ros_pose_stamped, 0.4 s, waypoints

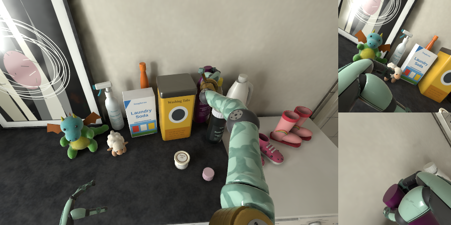R 455 -688 348, 89 -44 -10, -44 -90 -1, 13, tips 12 25 103, 19 52 104, 4 50 103. L 428 -92 170, -17 -95 -26, -98 18 0, 81, tips 13 10 103, 18 -89 104, 3 -89 105. Camera 118 -74 716, 49 -55 -67, -75 -67 0
right_pose: {position: {x: 0.4547, y: -0.6875, z: 0.3482}, orientation: {x: 0.723, y: -0.171, z: 0.652, w: 0.150}}
right_gripper: {position: 0.0130}
right_thumb: {thumb_x: 0.0116, thumb_y: 0.0255, thumb_z: 0.1025}
right_index: {index_x: 0.0186, index_y: 0.0522, index_z: 0.1042}
right_middle: {middle_x: 0.0041, middle_y: 0.0499, middle_z: 0.1034}
left_pose: {position: {x: 0.4283, y: -0.0923, z: 0.1703}, orientation: {x: 0.511, y: -0.608, z: 0.388, w: 0.467}}
left_gripper: {position: 0.0806}
left_thumb: {thumb_x: 0.0127, thumb_y: 0.0103, thumb_z: 0.1033}
left_index: {index_x: 0.0179, index_y: -0.0885, index_z: 0.1045}
left_middle: {middle_x: 0.0033, middle_y: -0.0892, middle_z: 0.1051}

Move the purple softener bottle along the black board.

right_pose: {position: {x: 0.4514, y: -0.6854, z: 0.4356}, orientation: {x: 0.725, y: -0.169, z: 0.650, w: 0.152}}
right_gripper: {position: 0.0000}
right_thumb: {thumb_x: 0.0173, thumb_y: 0.0475, thumb_z: 0.0945}
right_index: {index_x: 0.0170, index_y: 0.0335, index_z: 0.0964}
right_middle: {middle_x: 0.0034, middle_y: 0.0453, middle_z: 0.1017}
left_pose: {position: {x: 0.4281, y: -0.0917, z: 0.1704}, orientation: {x: 0.511, y: -0.608, z: 0.388, w: 0.467}}
left_thumb: {thumb_x: 0.0127, thumb_y: 0.0105, thumb_z: 0.1034}
left_index: {index_x: 0.0179, index_y: -0.0895, index_z: 0.1041}
left_middle: {middle_x: 0.0034, middle_y: -0.0894, middle_z: 0.1050}
